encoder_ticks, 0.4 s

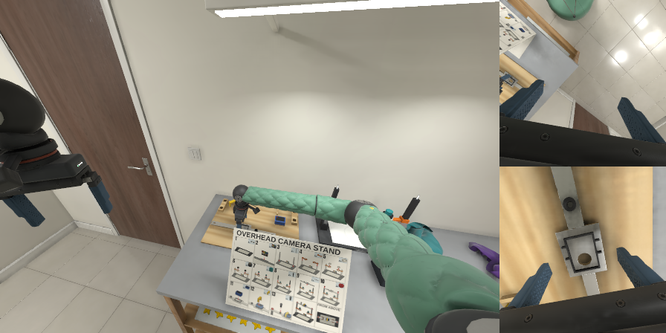R joints 57 39 -75 96 64 -86 -5, 773 -174 64, 0 0 -100, -86 51 0, 97. L joints 107 64 -82 136 -68 100 -105, 499 255 537, 0 0 -100, 0 100 0, 110. Torso joints 863. Base. Camera 151 -24 797, 83 -25 -50, -29 -96 0
2696,2495,1196,3140,2776,1071,1990,97,3268,2781,1115,3600,1275,3191,848,110,863,0,0,2048

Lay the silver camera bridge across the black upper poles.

2693,2490,1195,3135,2770,1075,1990,97,3268,2781,1115,3600,1275,3191,848,110,863,0,0,2048
